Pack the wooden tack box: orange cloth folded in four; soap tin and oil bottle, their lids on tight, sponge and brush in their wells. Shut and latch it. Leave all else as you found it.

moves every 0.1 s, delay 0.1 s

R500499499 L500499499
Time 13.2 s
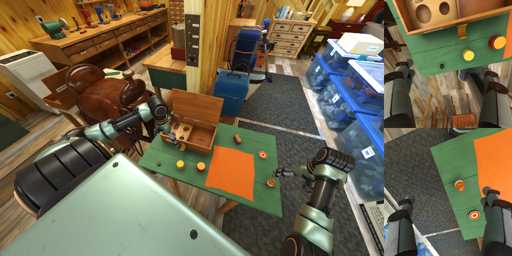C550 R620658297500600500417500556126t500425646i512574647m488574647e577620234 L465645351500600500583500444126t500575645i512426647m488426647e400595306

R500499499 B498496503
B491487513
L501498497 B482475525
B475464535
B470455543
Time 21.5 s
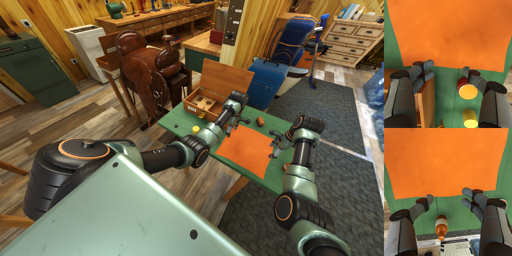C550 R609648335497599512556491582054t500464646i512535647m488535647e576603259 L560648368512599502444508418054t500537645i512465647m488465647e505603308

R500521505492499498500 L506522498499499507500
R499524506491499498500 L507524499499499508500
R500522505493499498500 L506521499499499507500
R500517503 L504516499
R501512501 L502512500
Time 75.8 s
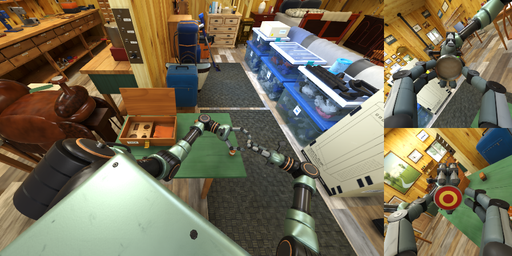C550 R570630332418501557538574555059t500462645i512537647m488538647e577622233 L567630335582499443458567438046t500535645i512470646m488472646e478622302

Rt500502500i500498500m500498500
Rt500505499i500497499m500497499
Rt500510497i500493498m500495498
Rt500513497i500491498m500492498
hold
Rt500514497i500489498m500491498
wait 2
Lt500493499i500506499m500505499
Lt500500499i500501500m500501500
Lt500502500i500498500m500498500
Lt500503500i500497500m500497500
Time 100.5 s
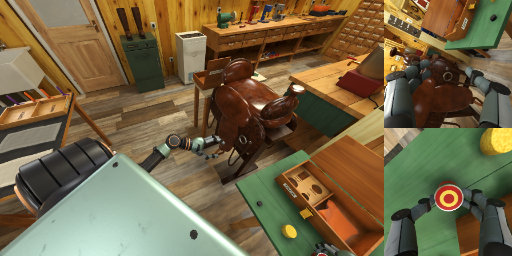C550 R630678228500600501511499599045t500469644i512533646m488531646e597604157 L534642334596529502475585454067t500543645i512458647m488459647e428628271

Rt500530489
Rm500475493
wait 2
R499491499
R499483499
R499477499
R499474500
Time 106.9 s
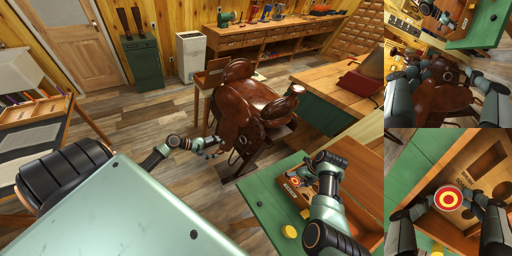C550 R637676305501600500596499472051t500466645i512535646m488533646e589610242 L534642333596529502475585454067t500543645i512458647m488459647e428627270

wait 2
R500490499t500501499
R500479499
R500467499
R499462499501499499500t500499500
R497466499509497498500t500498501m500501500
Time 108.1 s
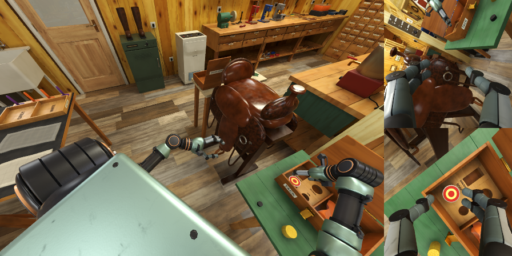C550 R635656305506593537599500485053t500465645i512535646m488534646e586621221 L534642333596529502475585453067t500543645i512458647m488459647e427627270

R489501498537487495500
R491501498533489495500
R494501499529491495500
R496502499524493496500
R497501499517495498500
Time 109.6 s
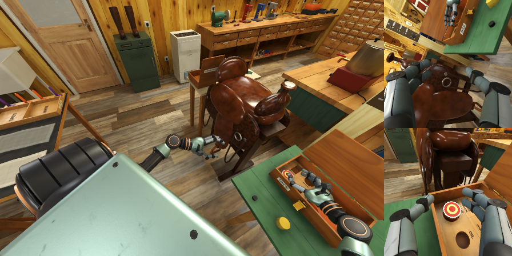C550 R629655305495538592599489510054t500464646i512535646m488534646e585625187 L535642333596529502475585453067t500543645i512458647m488459647e429627269

B476452458
B474448455
B472444451
B471442449
B470439446
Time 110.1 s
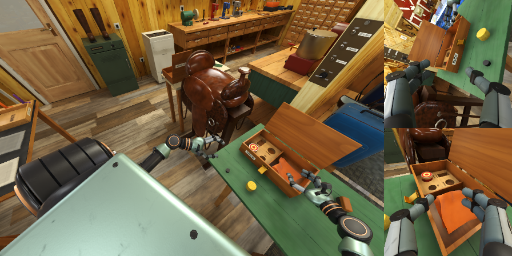C550 R629656306495538592599489510054t500464646i512535646m488534646e583625188 L534642333596529502475585454067t500543645i512458647m488459647e427627270

B469439447
B470442449
B473446452
B475449454
B478455461
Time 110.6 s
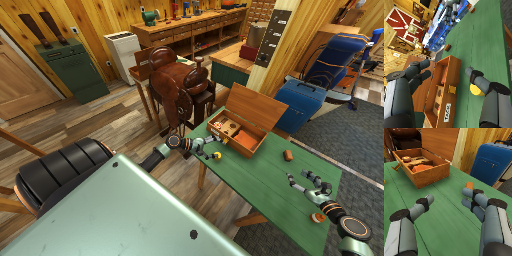C550 R628656306495538592599489510054t500464646i512535646m488534646e584625185 L534642334596530502475585454067t500543645i512458647m488459647e429628270

B481462466
B484466470
B489476480
B494486489
hold
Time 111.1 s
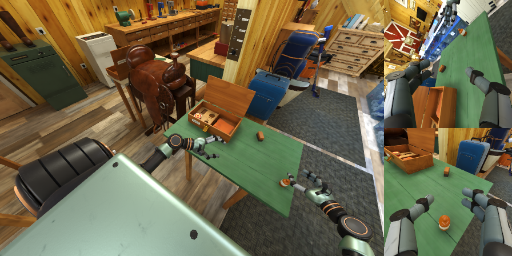C550 R632655307495538593599489510054t500464646i512535646m488534646e589625193 L538642335596529502475585454067t500543645i512458647m488459647e435629273

hold
hold
hold
hold
R505504498
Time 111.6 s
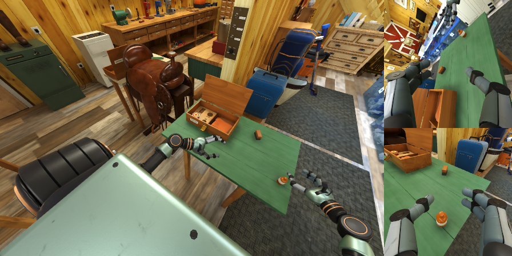C550 R632655306495538592599489510054t500464646i512535646m488534646e590625190 L538642334596529502476585453067t500543645i512458647m488459647e435629271

hold
hold
hold
hold
R499508493502503502500
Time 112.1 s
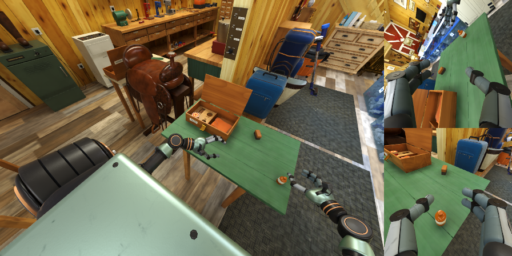C550 R632655307495538592599489510054t500464646i512535646m488534646e589625191 L538642334596529502475585454067t500543645i512458647m488459647e435629271

R496515485504506504500
R491521478507509505500
R489523475508511506500
R490522477506510506500
R494516484504507504500
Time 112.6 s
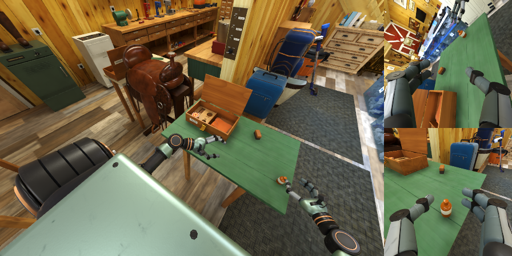C550 R628662298505530595600496496054t500464646i512535646m488534646e581626182 L537642334596529502475585454067t500543645i512458647m488459647e434629272

R498510492503504502500
R501505498
hold
hold
hold
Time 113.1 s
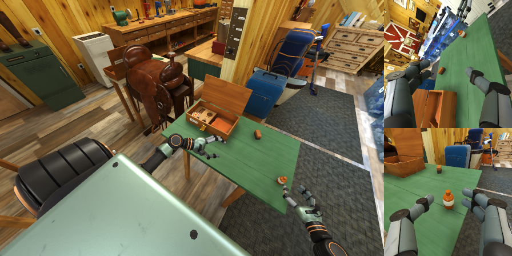C550 R626666293510525596599500489054t500464646i512535646m488534646e577627178 L538642334596529502475585454067t500543645i512458647m488459647e435629272

L502501500
hold
R503504501
R503506501
R503505501
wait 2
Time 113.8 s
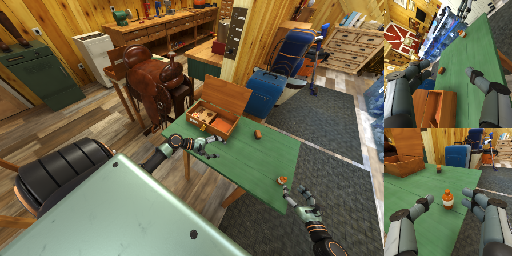C550 R627667294510525596599500490054t500464646i512535646m488534646e577627179 L538642334596529502475585454067t500543645i512458647m488459647e435629272

hold
R501509506
R502517512
R503523518
R502527521499500501500
R502526520
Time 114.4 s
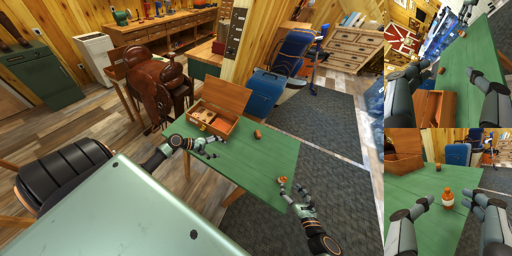C550 R627672298510525596599500490054t500464646i512535646m488534646e576629186 L538642334596529502475585454067t500543645i512458647m488459647e435629272

R502522516
R502519513
R502516510
R502510506
hold
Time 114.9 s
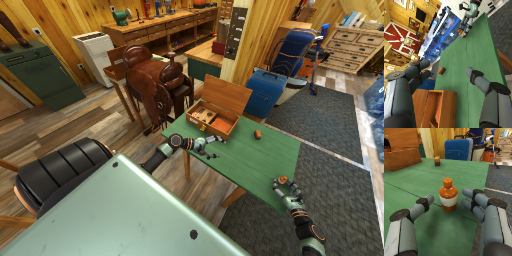C550 R627682306510526596599500489054t500464646i512535646m488534646e577630199 L538642334596529502475585454067t500543645i512458647m488459647e435629271

hold
R502503500
R502503500
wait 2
Rt500508500i500492500m500492500
Rt500512500i500488500m500488500
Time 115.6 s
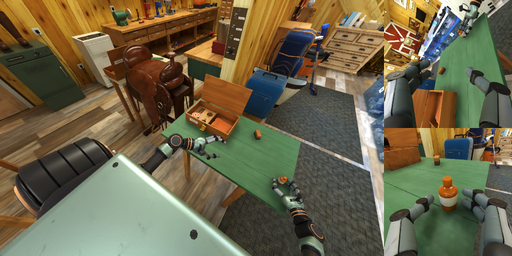C550 R627683307510526596599500489053t500464646i512535646m488534646e577630200 L538642334596529502475585454067t500543645i512458647m488459647e435629271

Rt500512500i500488500m500488500
Rt500512500i500489500m500488500
Rt500504499i500498500m500498500
Rt500512495i500493497m500492497
Rt500522490i500485494m500484494
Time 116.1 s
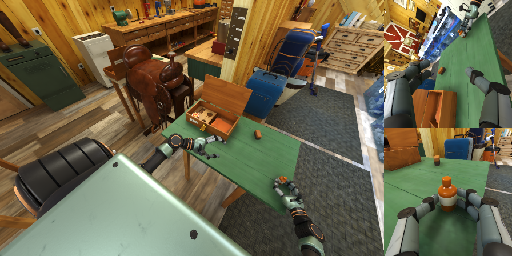C550 R627683307510526596599500489030t500476646i512523647m488523647e577630200 L538642334596529502475585454067t500543645i512458647m488459647e435629271

Rt500525488i500481493m500480492
Rt500523490
Rt500524490i500481494m500479493
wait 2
R501497496 L495504506498497504500t500491500i500508500m500508500
R501491491 L487507513496494509500t500488500i500512500m500512500
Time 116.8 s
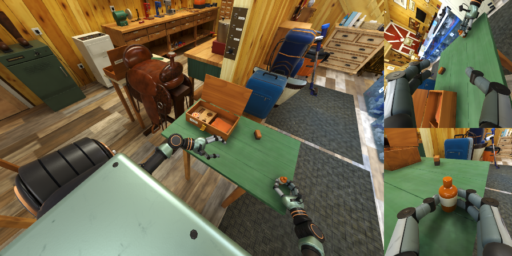C550 R627683307510526596599500489026t500479644i512522646m488522646e577630200 L538642334596529502475585454067t500543645i512458647m488459647e435629271

R500485487 L477511521493491514500t500496500i500503500m500503500
R500480484 L470514527490488519500t500496500i500503500m500503500
R500477481 L466516532489486522500t500497500i500504500m500503500
R500477481 L464518535489485523500i500504500
R500482485 L463519536488485524500t500492499i500508499m500507499
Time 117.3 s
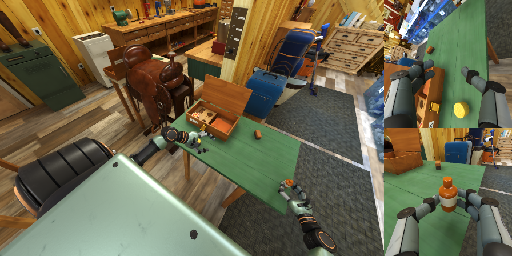C550 R627673299510527596599500489026t500479644i512522646m488522646e576629187 L523648347582556512463568437050t500533645i512466647m488467647e424623282

R500488490 L463518536488484524500t500499500i500502500m500501500
R501495495 L463519537489484525500t500494499i500505499m500505499
L463519537489485525500t500502501i500499500m500499500
L463519537488485524500
L463520537488484524500
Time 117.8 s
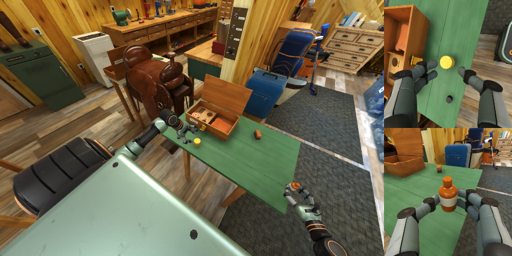C550 R626666294510526596599500489026t500479644i512522646m488522646e577627179 L500659366544588515462534414038t500527645i512472646m488472646e427619298

L465519535489485523500
L469517531490487521500
R501502500 L477513524492490517500
L485510515495494512500
L493506507498497506500
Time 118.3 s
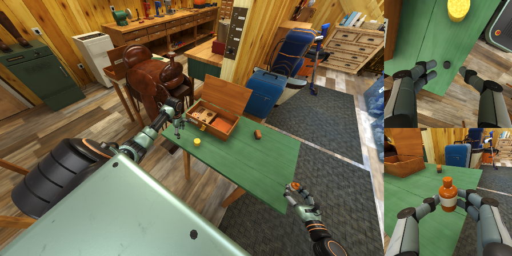C550 R626666294510526596599500489026t500479644i512522646m488522646e577627178 L481667383505600502479503402042t500530646i512471646m488470646e444617313

hold
hold
hold
hold
hold
